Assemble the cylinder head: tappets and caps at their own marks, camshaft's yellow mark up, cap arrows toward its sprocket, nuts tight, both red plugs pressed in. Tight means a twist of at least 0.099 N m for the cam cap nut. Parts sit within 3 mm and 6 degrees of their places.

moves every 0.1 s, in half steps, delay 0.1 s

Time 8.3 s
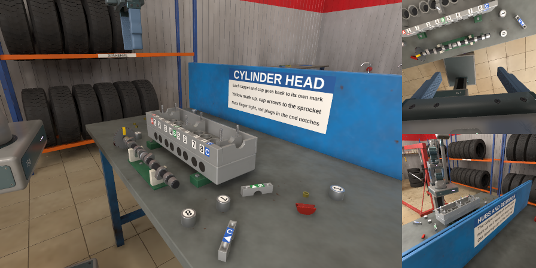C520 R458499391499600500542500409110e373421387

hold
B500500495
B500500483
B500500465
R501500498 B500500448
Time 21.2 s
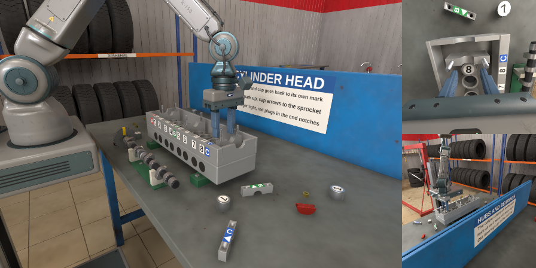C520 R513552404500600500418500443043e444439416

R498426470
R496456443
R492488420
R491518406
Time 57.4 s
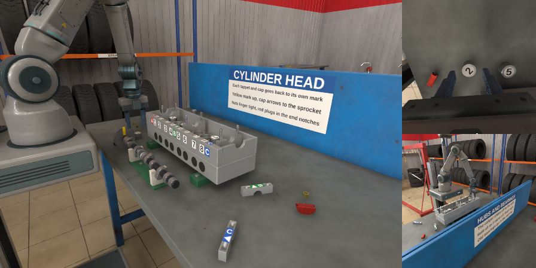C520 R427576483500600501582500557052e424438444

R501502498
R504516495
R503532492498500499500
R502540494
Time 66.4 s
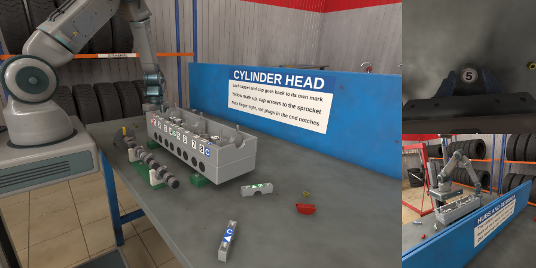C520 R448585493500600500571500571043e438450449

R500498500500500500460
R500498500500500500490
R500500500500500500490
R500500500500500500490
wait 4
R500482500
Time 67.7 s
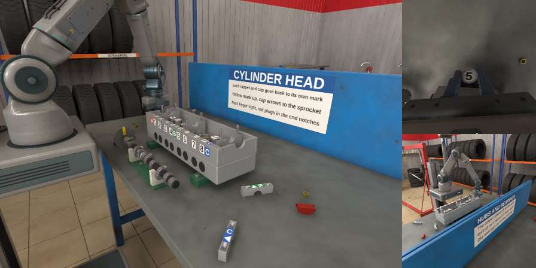C520 R449572493501600500570500571031e435443442

R500392497
R510392487
R520400472500502500500
R536416452500504500500
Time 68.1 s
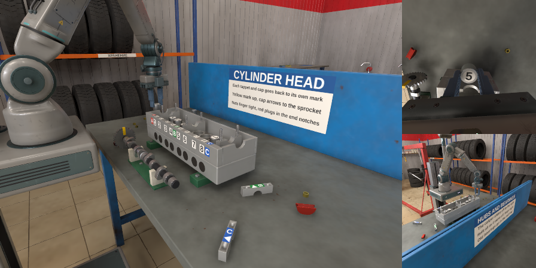C520 R450550490501600500571500571031e427432429

R548430433500504500500
R558442421499506502500
R560448418499506502500
R560454418498506499500
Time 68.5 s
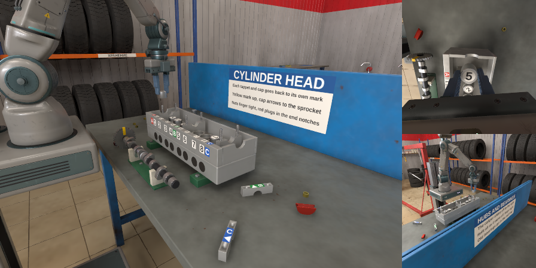C520 R461537475500600500574500568031e421427416

R562456416498506499500
R561460413500506500500
R564464413499506502500
R564468413497506500500
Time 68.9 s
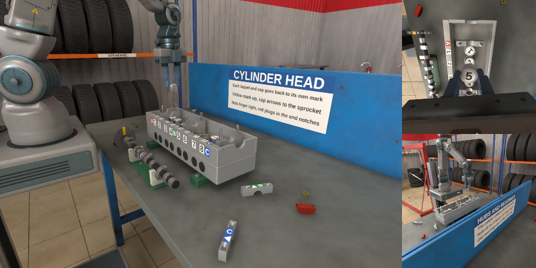C520 R474529457500600500576500565031e417424409

R565476411497506500500
R565490411500506500500
R565510411500506500500
R558540424498506499500
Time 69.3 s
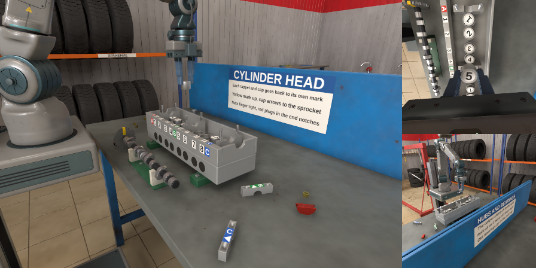C520 R489527437499600499579501561031e420425404

R546568439498508499500
R530588460
R516592477500504500500
R506574492
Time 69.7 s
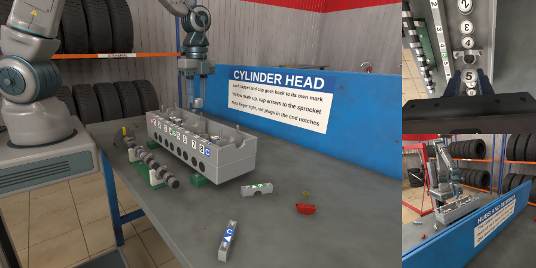C520 R495545429499600499582501558031e431430402

R501550498500502500500
R500524500
hold
hold
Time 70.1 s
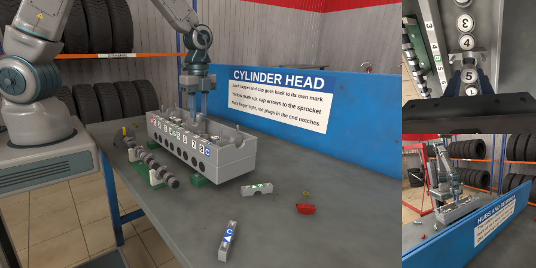C520 R495550429499600499582501557031e436432403

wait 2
R499512502
R496528505501500498500
R496542505
R496544502501500498500
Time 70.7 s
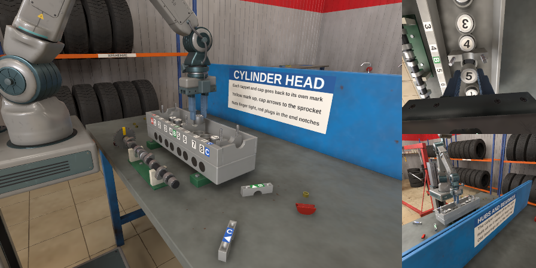C520 R494555430500600499582500557031e438434403

R497538500
R500528500
R500524500
R500520500
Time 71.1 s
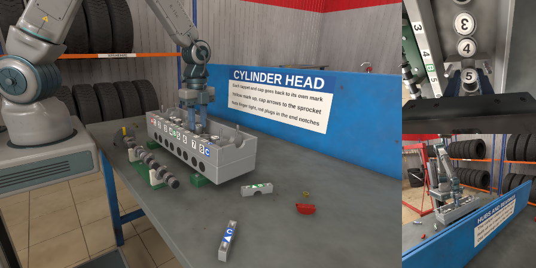C520 R494561430500600500582500557031e442436404

R498512499
R498504499
hold
hold
